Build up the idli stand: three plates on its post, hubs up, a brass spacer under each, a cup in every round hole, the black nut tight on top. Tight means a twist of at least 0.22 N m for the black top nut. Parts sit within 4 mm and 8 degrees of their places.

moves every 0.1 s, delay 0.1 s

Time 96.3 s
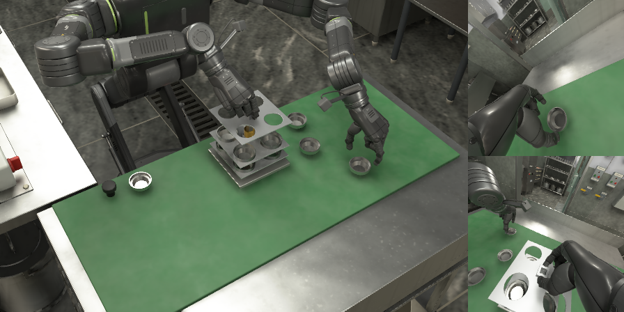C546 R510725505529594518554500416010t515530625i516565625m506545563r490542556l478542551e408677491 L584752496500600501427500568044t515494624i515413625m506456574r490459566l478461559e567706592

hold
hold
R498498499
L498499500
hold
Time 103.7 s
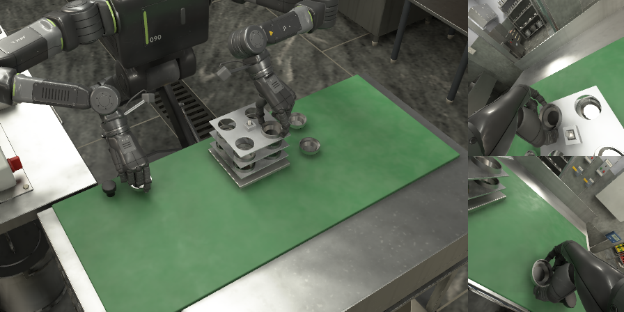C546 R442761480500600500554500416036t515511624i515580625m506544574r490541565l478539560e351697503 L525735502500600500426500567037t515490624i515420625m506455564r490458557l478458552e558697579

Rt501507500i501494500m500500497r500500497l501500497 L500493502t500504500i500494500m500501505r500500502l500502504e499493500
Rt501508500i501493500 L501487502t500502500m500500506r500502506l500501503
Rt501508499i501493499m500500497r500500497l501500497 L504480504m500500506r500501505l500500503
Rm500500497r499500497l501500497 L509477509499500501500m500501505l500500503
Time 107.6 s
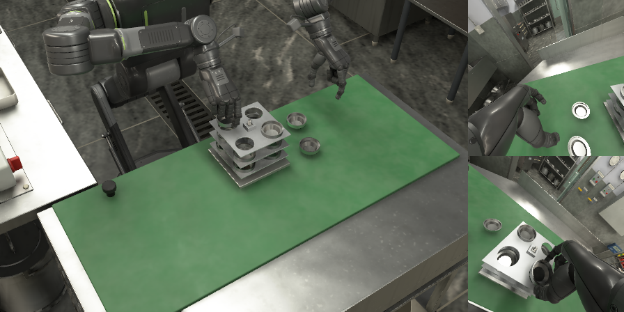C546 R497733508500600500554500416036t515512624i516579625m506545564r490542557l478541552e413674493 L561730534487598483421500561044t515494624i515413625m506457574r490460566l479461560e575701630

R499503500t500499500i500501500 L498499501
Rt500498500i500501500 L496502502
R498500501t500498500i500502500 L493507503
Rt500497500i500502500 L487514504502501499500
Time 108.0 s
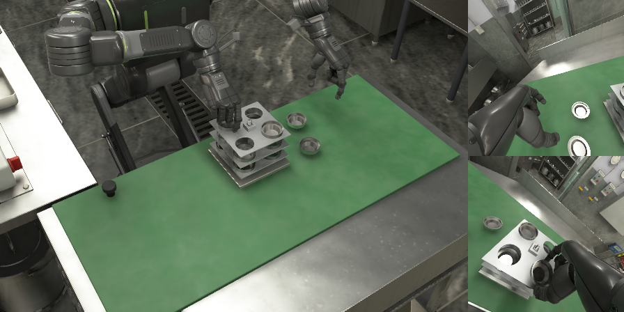C546 R497735508500600500554500416038t515510624i515580625m506545564r490542557l478541552e413673493 L561730534487598483421500561044t515494624i515413625m506457574r490460566l479461560e575701630

R498498501t500495500i500506500m500500502r500500501l500500501 L481521505504502497500
R499493500t500497500m500499505r500500502l500500503 L475528507507503494500
R498487500m500500506r500499506l500499503 L472533508509504492500
R494482498i500502500m500500506l501497504 L473532508510505492500
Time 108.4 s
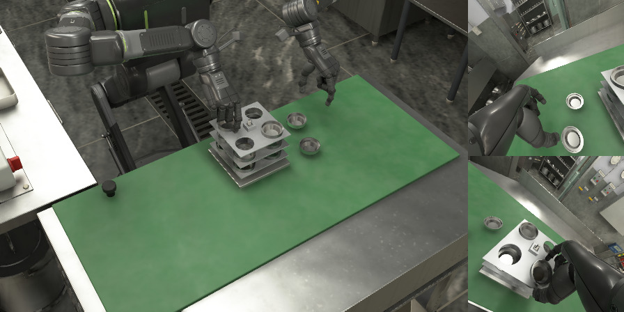C546 R497735508500600500554500416044t515506624i515585625m506545566r490542558l478541553e413673493 L554739536491599488423500563044t515494624i515413625m506457574r490460566l479461560e575703628

R488481496t500504500i500497500m500499506r500499506l501498505 L478527506508505493500
R476487490500499500500t500506500i500495500 L485518504505503496500
R463495484500498500500 L491512503
R453503479500497500500t500505500i500495500 L495505502e501499500
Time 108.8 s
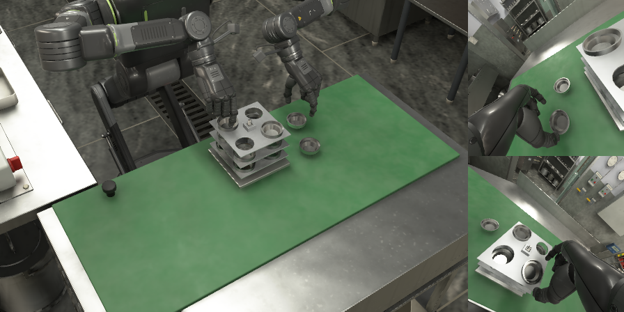C546 R492728506500600500554500416040t515509624i515584625m506543574r490541565l479538559e407671494 L546750539500600500426500568044t515494624i515413625m506457574r490460566l479461560e575707620

R447508476500497500500i500495500
R446512475500497500500t500503500
R446514476500497500500t500499500i500499500e434522509 L500499500
R447516477500497500500t500505500i500495500m500500498r500500499l500501499 L500499500
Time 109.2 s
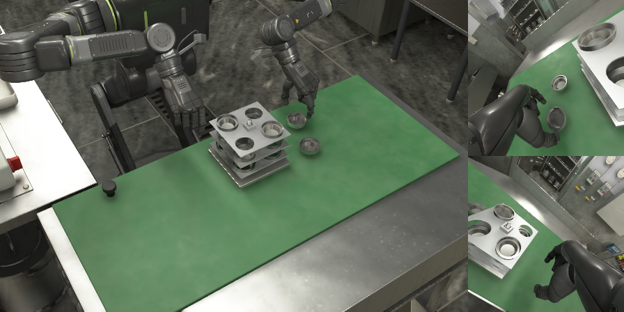C546 R470732495500600500558500418032t515514624i515578625m506543575r490541566l479539559e376680494 L545752540500600500427500568044t515494624i515413625m506457574r490460566l479461560e575707620

R448515477500498500500t500501500i500499500m500501500r500500501l500500501
R448517476500498500500t500503500i500497500r499500500l500500501
R448518476500497500500i500502500m500500501r500500501l500500501
R449519477500497500500
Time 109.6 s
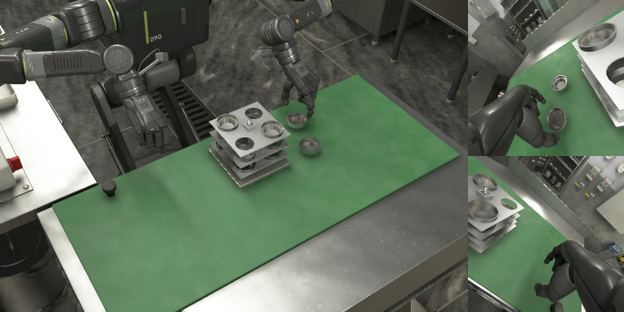C546 R452738487501600500560499420029t515516624i515575625m506544574r490541566l479539560e357688500 L545752539500600500426500568044t515494624i515413625m506457574r490460566l479461560e575707620

R450519478500497501500
R454519480500498501500
R461517483500498500500
R473513488
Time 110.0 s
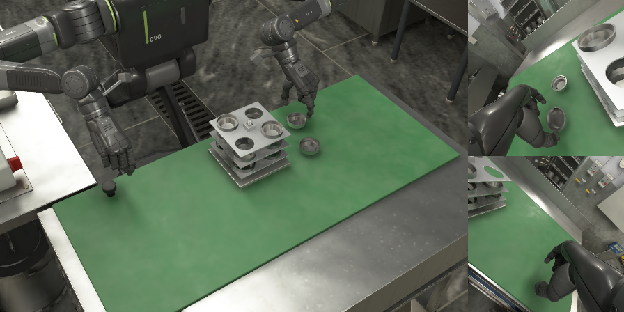C546 R431746478500600500564500423029t515517624i515577625m506544575r490541566l479539560e339699514 L545752539500600500426500568044t515494624i515413625m506457574r490460566l479461560e575707620

R484509493
R494505497
R498501499
hold
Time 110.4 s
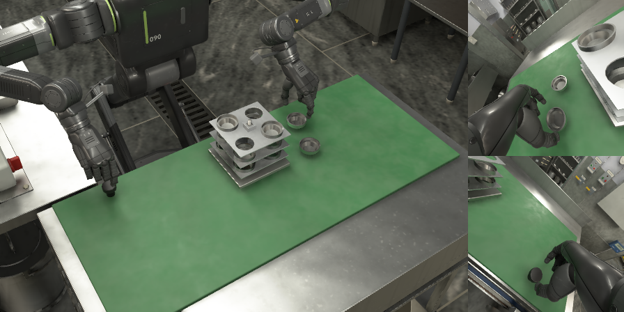C546 R423751474501600500565500424029t515517624i515577625m506544575r490541566l479539560e333703520 L545752539500600500426500568044t515494624i515413625m506457574r490460566l479461560e575707620

hold
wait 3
R502499501 L502500501
R503499501
hold
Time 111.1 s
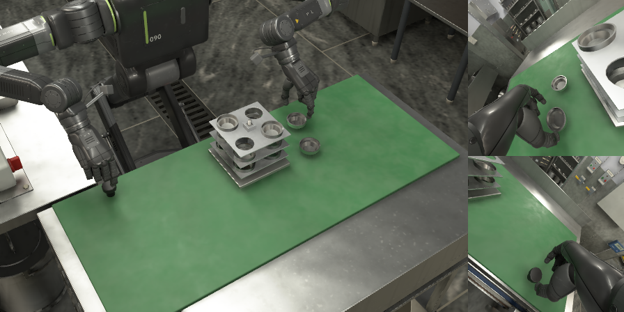C546 R424750474501600500564500424029t515517624i515577625m506544575r490541566l479539560e334702520 L545752539500600500426500568044t515494624i515413625m506457574r490460566l479461560e575707620

hold
hold
L500510501
L501519501
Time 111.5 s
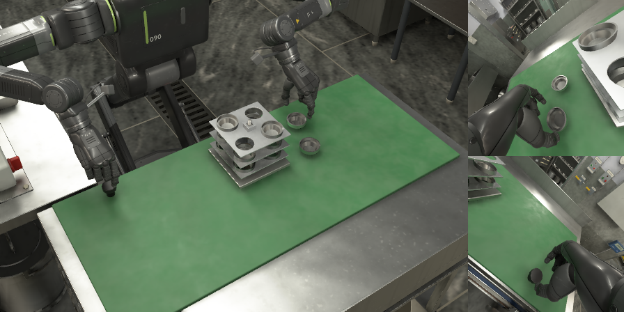C546 R424750474500600500564500424029t515517624i515577625m506544575r490541566l479539560e334702520 L545752539500600500426500568044t515494624i515413625m506457574r490460566l479461560e575707620

L501523501
L501519500t500497500i500503500
L500513500t500495500i500505500
L500506501i500505500
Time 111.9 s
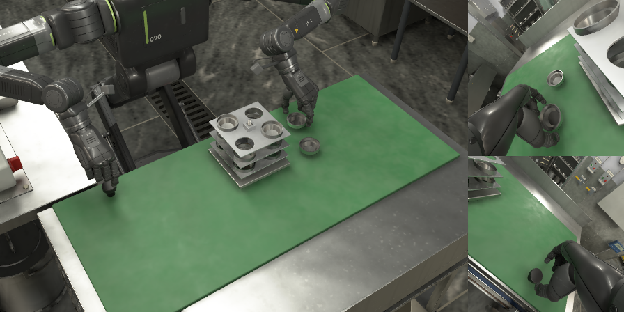C546 R424750474500600500564500424029t515517624i515577625m506544575r490541566l479539560e334702520 L546761540500600500426500568042t515493624i515414625m506457574r490460566l479461560e575710621

Lt500496500i500505500
Lt500496500i500505500
Li500505500
Lt500496500i500501500
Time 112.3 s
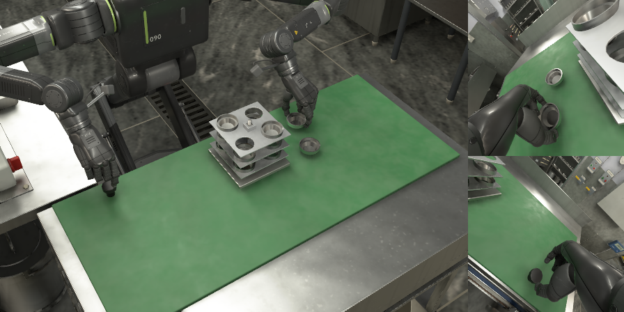C546 R424750474500600500564500424029t515517624i515577625m506544575r490541566l479539560e334702520 L546762540500600500426500568034t515488624i515420625m506457574r490460566l479461560e575711621

Lt500497500i500503500
Lt500494500i501507500m500500497r500500497l500500497
hold
L500499500t501493499i501509499m500500497r500500497l501500497
L500495500t501492499m500500497r500500497l501499498
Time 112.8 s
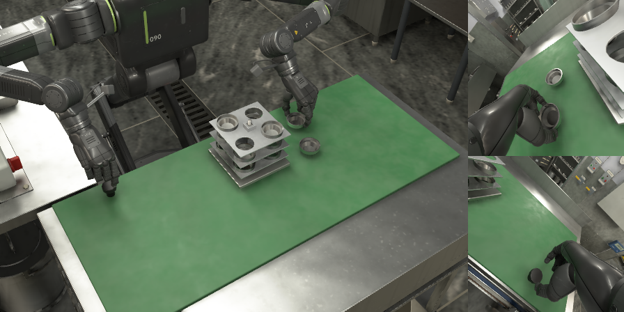C546 R424750474500600500564500424029t515517624i515577625m506544575r490541566l479539560e334702520 L546762540500600500426500568033t515487625i515422626m506457571r490460563l479461557e575711621

L500490500m500500497r500500497l501499498
L499481500m500500497l500500498
L497473499m500500497r500500497l500500498
L493463496e499482488
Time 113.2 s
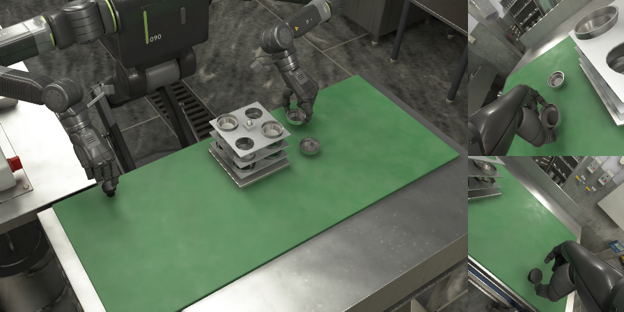C546 R424750474500600500564500424029t515517624i515577625m506544575r490541566l479539560e334702520 L545757539500600500426500568033t515487624i515422625m506457568r490460560l479460555e575710620

L488457492m500499497r500499498l500499498e498478481
L482454488
L476456485
L470461481r499499499
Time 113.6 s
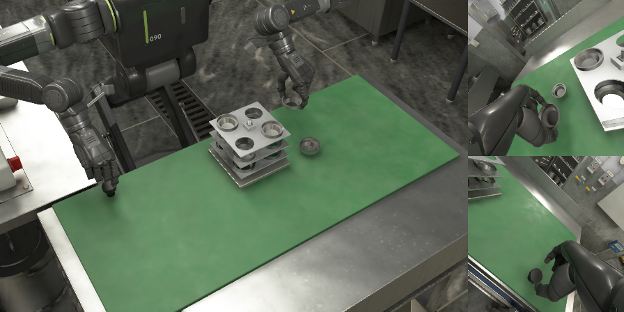C546 R424750474500600500564500424029t515517624i515577625m506544575r490541566l479539560e334702520 L540740536500600500427500568033t515487624i515422625m506456565r491459558l479459552e574702614

L465466478e484471456
L461474476e479461457
L460480475e475458460
L463491477e475466465
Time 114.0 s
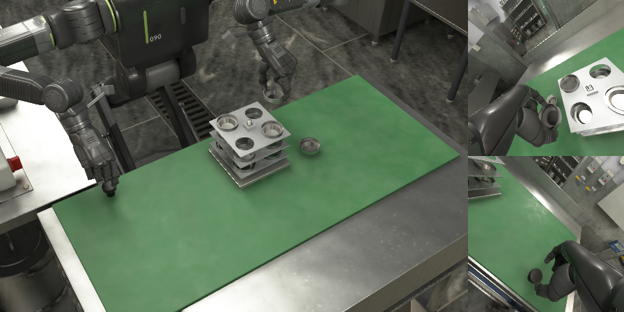C546 R424751474500600500564500424029t515517624i515577625m506544575r490541566l479539560e334702520 L523727525500600500426500568033t515487624i515422625m506456564r490458558l479459552e565687593

L470499481e478478473
L482506489
L492508496
L498504499
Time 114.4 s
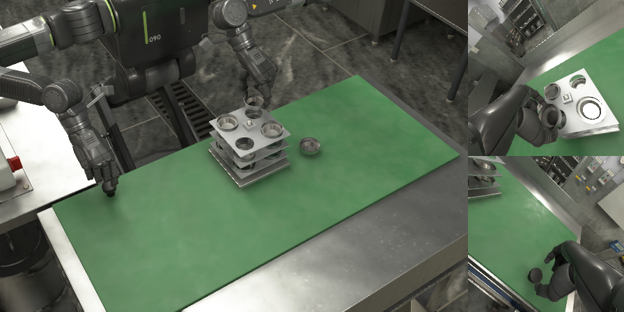C546 R424751474500600500564500424029t515517624i515577625m506544575r490541566l479539560e334702520 L514728519500600500426500568033t515487624i515422625m506456564r490458558l479459552e559682585

hold
hold
hold
L501506502
L501513502
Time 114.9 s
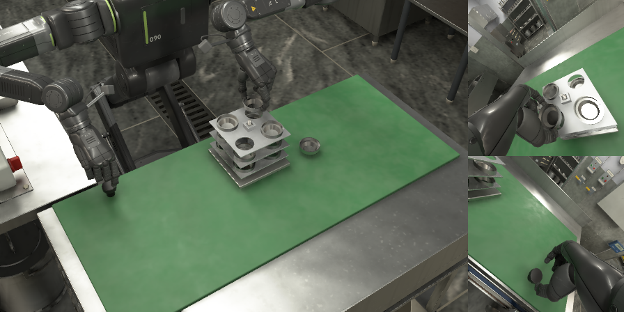C546 R424750474500600500564500424029t515517624i515577625m506544575r490541566l479539560e334702520 L514729519500600500426500568033t515487624i515422625m506456564r490458558l479459552e559682584

L501515502
L501512501t501494500i500506500
L501508501t500498500i500502500
L501504501t500501500i500499500
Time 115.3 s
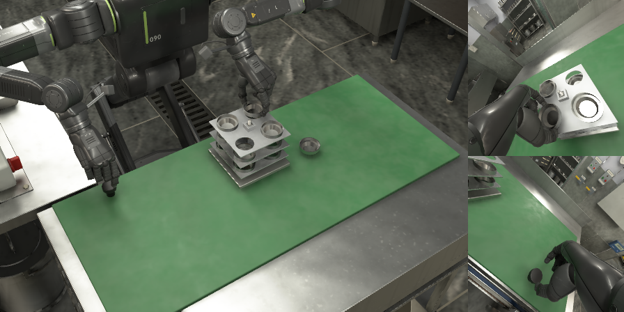C546 R424750474500600500564500424029t515517624i515577625m506544575r490541566l479539560e334702520 L514735519500600500426500568034t515487624i515422626m506456564r490458558l479459552e560686584

Lt500501500i500499500
L500500502t500502500i500498500
Lt500502500i500498500
L500499502t500505500i500493500m500500502r500500501l500500501
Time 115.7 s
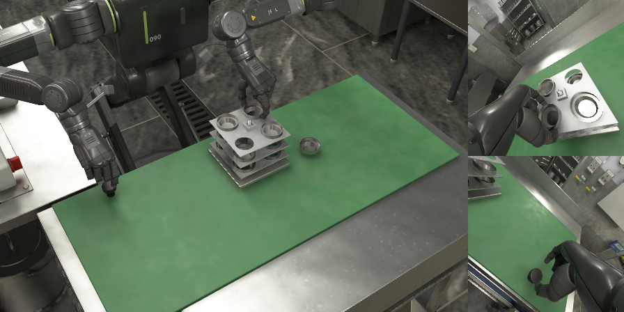C546 R424750474500600500564500424029t515517624i515577625m506544575r490541566l479539560e334702520 L514735519500600500427500568036t515489624i515420626m506456564r490458558l479459552e560686584

L500493501i500491500m500501505r500502503l500502503
L501486501m500501507r500501506l500501505
L505480500t500501500i500498500m500500506
L513479500m500500505r500500504l501500504
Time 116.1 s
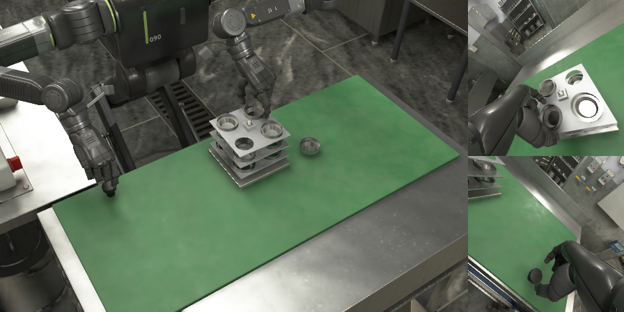C546 R424750474500600500564500424029t515517624i515577625m506544575r490541566l479539560e334702520 L514733519500600500426500568044t515493624i515412626m506457569r490460561l478461555e560685584

L528486498
L542498495i500501500r500500502e514502523
L551512494l500500501
L554520493r500500501
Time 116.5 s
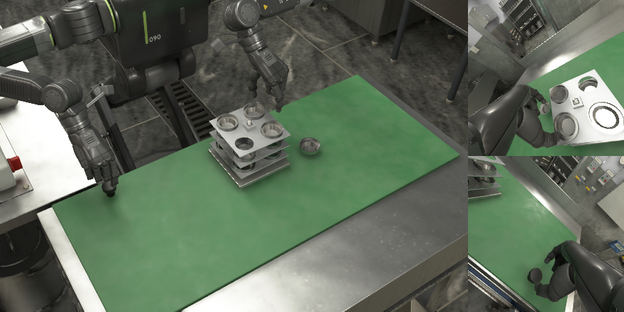C546 R424750474501600500564500424029t515517624i515577625m506544575r490541566l479539560e334702520 L524728518500600500426500568044t515494624i515412626m506457574r490460565l479461559e563684590

L552529493
L547534494
L538538496499500499500
L529537497e506518510
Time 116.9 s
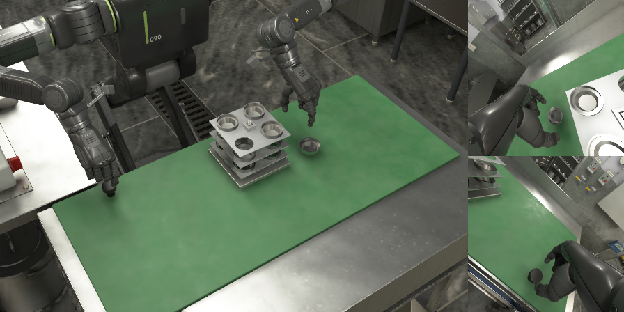C546 R424750474500600500564500424029t515517624i515577625m506544575r490541566l479539560e334702520 L544739515499600501427499568044t515494624i515413626m506457574r490460566l478461559e569691599

L516529499e503513505
L507519500e501509501
L501509501e500504500
hold
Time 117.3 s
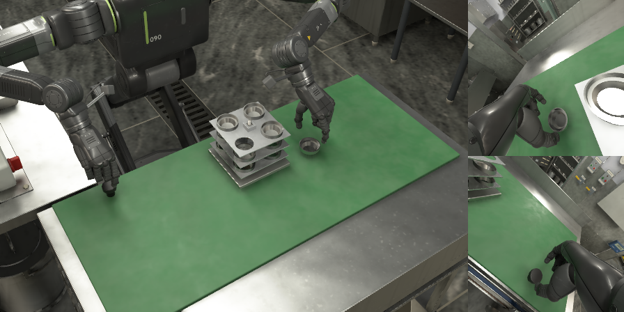C546 R424750474500600500564500424029t515517624i515577625m506544575r490541566l479539560e334703520 L552751514500600500427500568044t515494624i515413626m506457574r490460566l478461560e571697602

L500499501
hold
hold
L500509501
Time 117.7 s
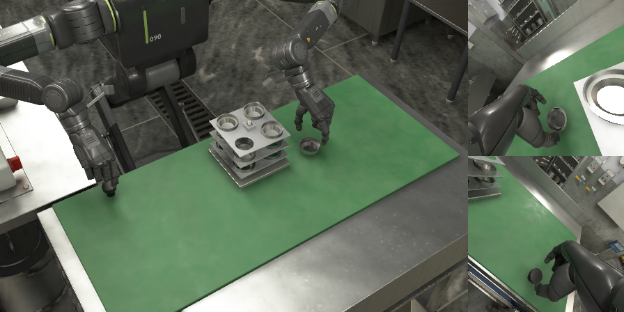C546 R424751474500600500564500424029t515517624i515577625m506544575r490541566l479539560e334702520 L552752514500600500426500568044t515494624i515413626m506457574r490460566l478461560e571698602

L500519501
L500523501
L500519500t500498500i500501500
L500511501t500496500i500504500
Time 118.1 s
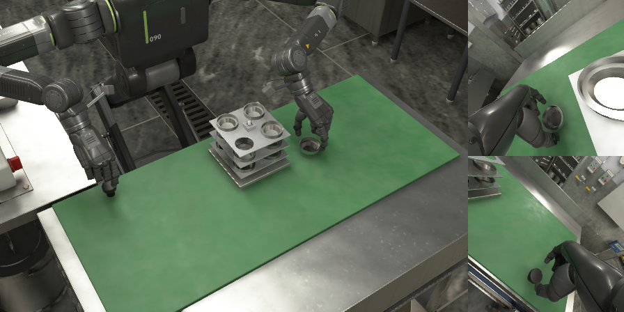C546 R424751474500600500564500424029t515517624i515577625m506544575r490541566l479539560e334702520 L552758514500600500426500568044t515494624i515413626m506457574r490460566l478461560e571701601

L500505501t500496500
Lt500496500i500504500
Lt500496500i500504500
Lt500496500i500504500
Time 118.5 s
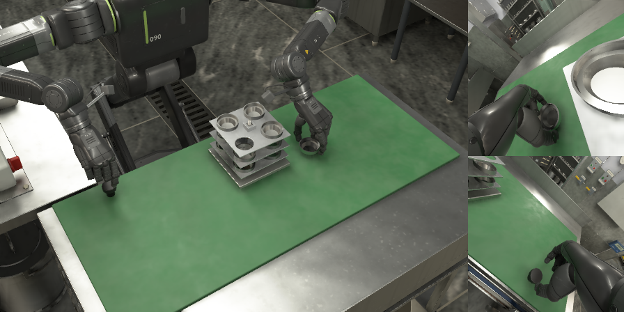C546 R424750474500600500564500424029t515517624i515577625m506544575r490541566l479539560e334702520 L552762514500600500426500568037t515489624i515417626m506457574r490460566l478461560e571703601

Li500504500
Lt500501500i500501500
Lt501497500i501504500
Lt501493499i501507499m500500497r500500497l501500497
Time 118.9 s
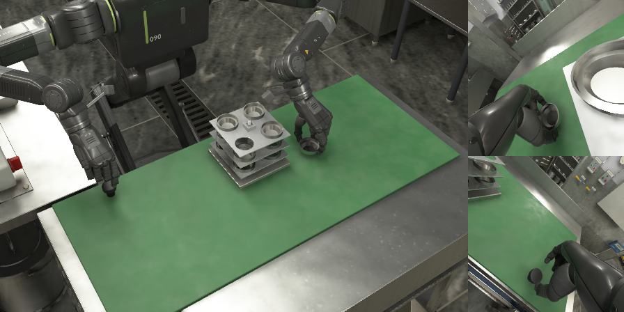C546 R424750474500600500564500424029t515517624i515577625m506544575r490541566l479539560e334702520 L552762514500600500426500568035t515488624i515419626m506457574r490460566l478461560e571703601

L500498501
L500494501t500492499i501508499m500500497r500500497
L500488501m500500497r500500497l500500498
L500477501m500500497l500500498
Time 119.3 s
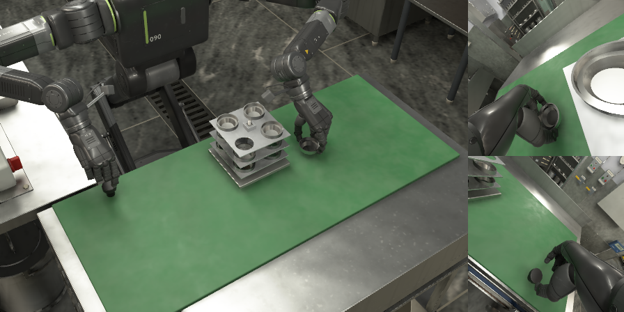C546 R424750474500600500564500424029t515517624i515577625m506544575r490541566l479539560e334702520 L552761514500600500426500568033t515487624i515421625m506457571r490460563l479461557e571702601

L499466500m500500497r500500497l500500498e499483499
L496454499m500500497r500499497l501499498e498476498
L492447497e495472494
L486443494m500500497l500499498
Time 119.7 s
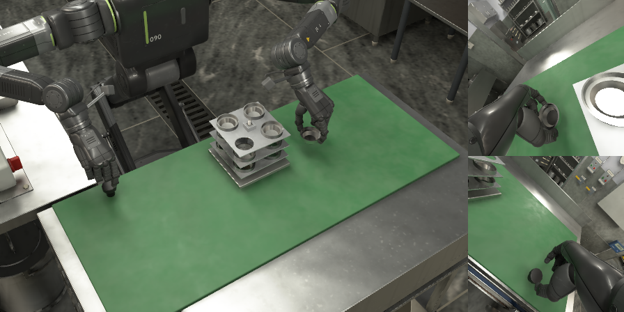C546 R424751474500600500564500424029t515517624i515577625m506544575r490541566l479539560e334702520 L551746513500600500426501568033t515487624i516421625m506456567r490459559l479460554e570693601

L480446491
L471451486m500499498r500499499l500499499
L464459482
L456472478e474481463
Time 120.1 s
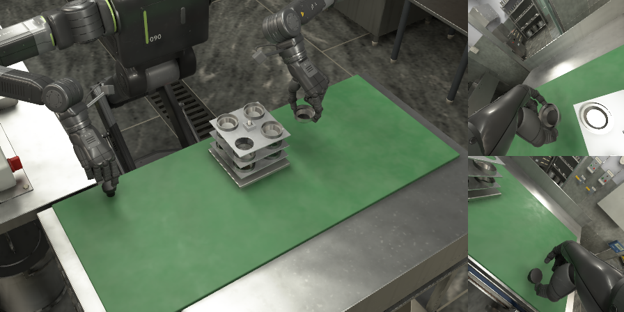C546 R424750474500600500564500424029t515517624i515577625m506544575r490541566l479539560e334702520 L544727509500600500426501568033t515487624i516421625m506456564r490459558l478459553e566686595

L451484475e470485460
L450499474e468492460
L450508475e467498461
L456516479e470503466
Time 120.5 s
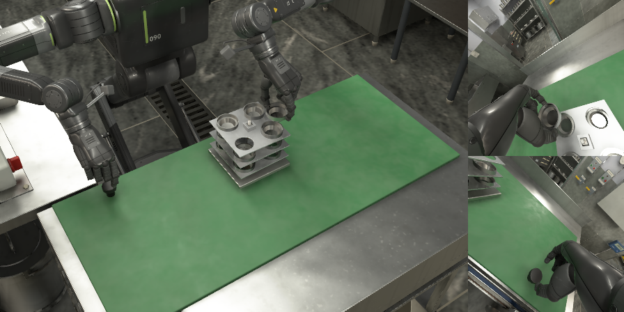C546 R424751474500600500564500424029t515517624i515577625m506544575r490541566l479539560e334703520 L522721498500600500426500568033t515487624i516421625m506455564r490458558l479459552e551680576

L464517483
L476516489
L486511494
L495506498
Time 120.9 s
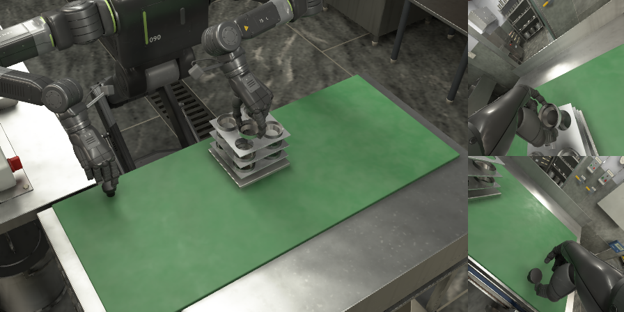C546 R424751474500600500564500424029t515517624i515577625m506544575r490541566l479539560e334702520 L509727492500600500426500568033t515487624i516421625m506455564r490458558l479459552e544682568

hold
L500499502
hold
hold
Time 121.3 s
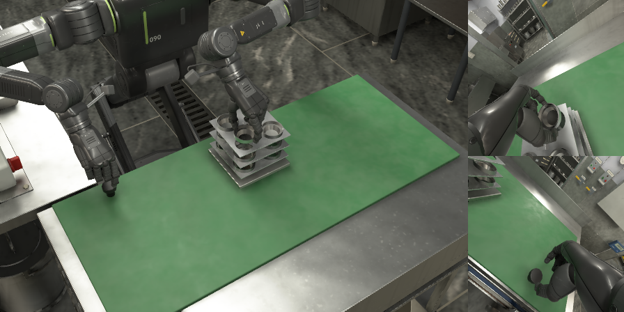C546 R424750474500600500564500424029t515517624i515577625m506544575r490541566l479539560e334702520 L508729491500600500426500568033t515487624i516421625m506455564r490458558l479459552e543683567

hold
hold
hold
L501498502
L501498502500499500500
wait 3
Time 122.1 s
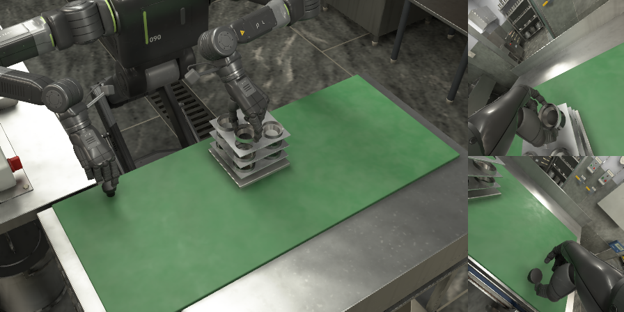C546 R424751474500600500564500424029t515517624i515577625m506544575r490541566l479539560e334702520 L508729491500600500426500567033t515487624i516421625m506455564r490458558l479459552e543683567

Rt500497501i500505501m499500504
Rt500490502i502512502m499504521
Rt500480501i504523500m498527543
Rt500477499i507522499m500552545
Ri506513498m500552528
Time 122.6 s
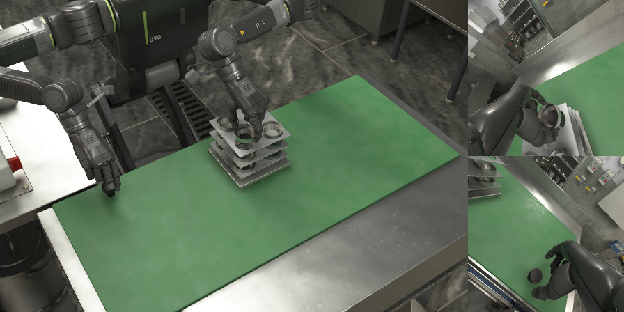C546 R424751474500600500564500424058t515502626i518595627m504555608r490541566l479539560e334702520 L508729491500600500426500567033t515487624i516421625m506455564r490458558l479459552e543683567

Rt500489497i504507498m502534508
Ri502503499m501516500
Rm501509500
Rt500499500
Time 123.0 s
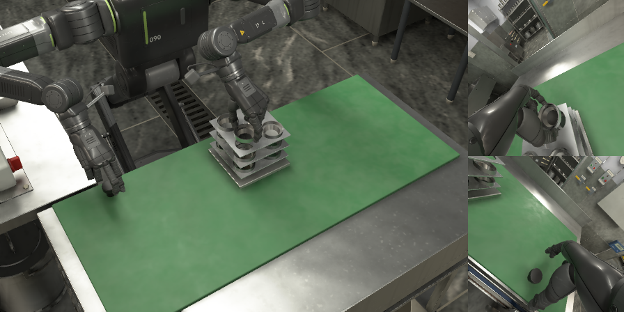C546 R424751474500600500564500424096t515488623i523604625m506602625r490541566l479539560e334702520 L508729491500600500426500567033t515487624i516421625m506455564r490458558l479459552e543683567

hold
Rt500503501i500499500
R500500501t500512502i500494501m500494500 L499503502t501491499i500509499r500499499
R499502501i500489500m500489499 L499510502l500500499
R499503501t500512500m500489499 L499514502m500500499
